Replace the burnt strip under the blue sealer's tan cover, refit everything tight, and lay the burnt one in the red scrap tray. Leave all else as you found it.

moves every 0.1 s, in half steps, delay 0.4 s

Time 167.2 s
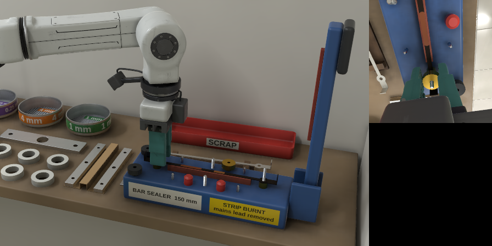C528 R496639470500600500487500401023e414583460

R500498498500518500500e502490502
R502500496500574500500
R501500494500608500500
R501500492500618500500e502490502
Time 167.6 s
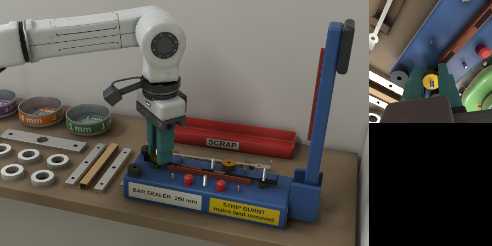C528 R496639471500600500557500418023e414585460

R499500492500618500500e498486502
R497500492500618500500e498486502
R498498494500618500500
R496498494500618500500
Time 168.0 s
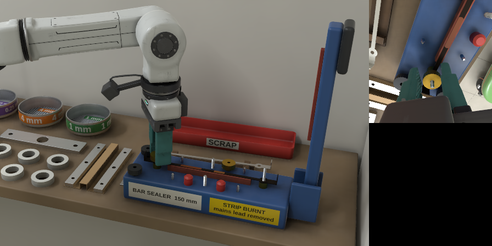C528 R496639471500600500519500402030e414584460

R496500496500592500489
R498500498500544500500
R500500500500484500500e498496500
R502500502500426500500
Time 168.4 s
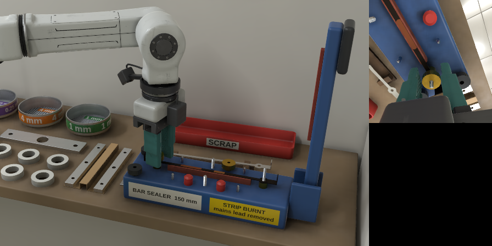C528 R496639469500600500437500422030e414581460

R504498506500392500500
R502500506500382500500e506506499
R502500506500382500500
R501498506500382500500
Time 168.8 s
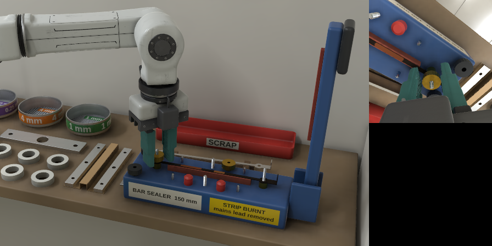C528 R495639469500600500415500448029e413581460

R499498506500380500500e500510498
R497498506500380500500
R496498504500408500500e500502500
R498498502500454500500
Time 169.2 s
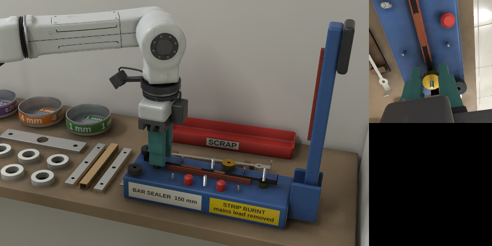C528 R496639470500600500480500402024e414583460

hold
hold
hold
R500500500500502500510
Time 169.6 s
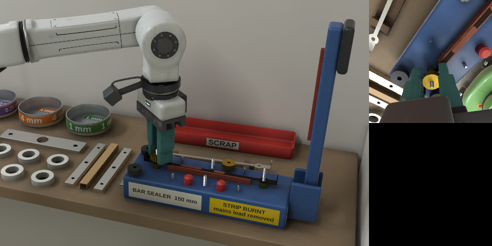C528 R496639471500600500557500418024e414585460

R500500498500512500506
R500500496500552500500
R501500494500594500500
R501500494500614500500e500488502
R501498494500618500500
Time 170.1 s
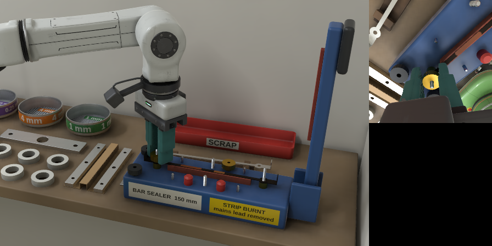C528 R496639471500600500561500421024e414584460

R497498492500618500500
R497500492500620500500e498486502
R496500494500620500500
R496498496500610500489
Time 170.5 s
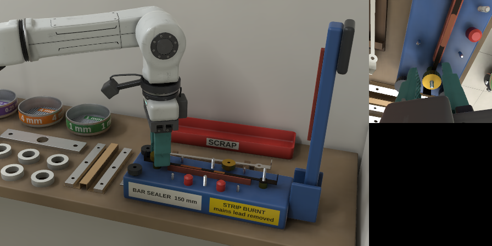C528 R496639471500600500509500400030e414583460

R496500498500568500500
R500500498500514500500
R502500500500452500500e502500500
R504500502500406500500
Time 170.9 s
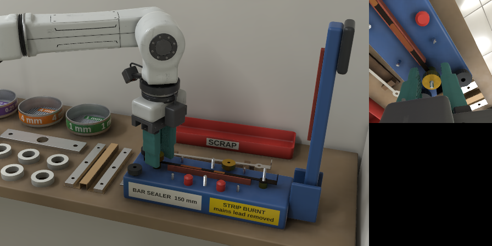C528 R496639469500600500429500430030e413581460

R504500504500386500500
R504500506500382500500e506504499
R502498506500382500500
R501498506500382500500
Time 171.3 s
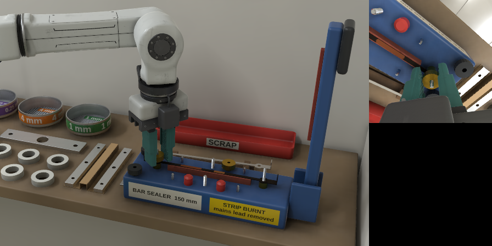C528 R495639469500600500419500441023e413581460

R499498506500382500500e500512498
R499498506500390500510
R498498504500432500507
R500498502500484500500
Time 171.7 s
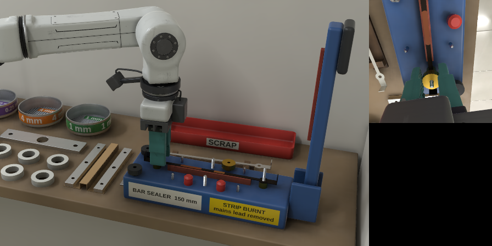C528 R496639470500600500491500400023e414583460

R502500498500546500500e500490502
R501500494500594500500
R501498494500614500500
R501500492500618500500e502486502
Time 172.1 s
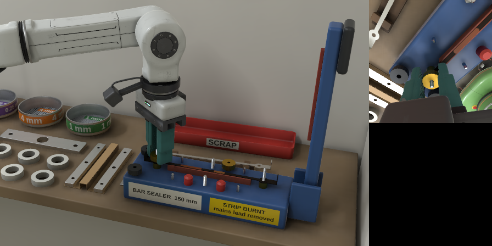C528 R496639471500600500559500419026e414585460

R499500492500618500500e500486502
R496500494500618500500e498488502
R496500494500620500500
R496498494500612500489
